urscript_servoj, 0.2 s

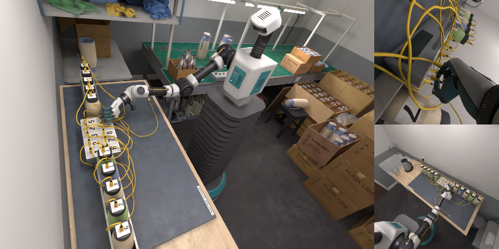R joints 46 4 56 44 -33 -125, 785 -231 132, 91 -31 -26, 31 95 -5, 0, tips 16 38 106, 18 58 108, 7 45 63, -10 43 55, -22 42 50. Torso joints 427. Base. Camera 963 549 870, -54 -49 -68, -79 57 21
servoj([0.8055, 0.0751, 0.9705, 0.7696, -0.5813, -2.1782])
rq_move(255)
set_thumb([0.016, 0.038, 0.106])
set_index([0.018, 0.058, 0.108])
set_middle([0.007, 0.045, 0.063])
set_ring([-0.010, 0.043, 0.055])
set_little([-0.022, 0.042, 0.050])
set_torso([0.427])
set_base([0.000, 0.000, 0.0000])

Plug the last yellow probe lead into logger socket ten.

servoj([0.8057, 0.0763, 0.9599, 0.7758, -0.5806, -2.1862])
set_thumb([0.019, 0.049, 0.099])
set_index([0.021, 0.046, 0.101])
set_ring([-0.010, 0.043, 0.056])
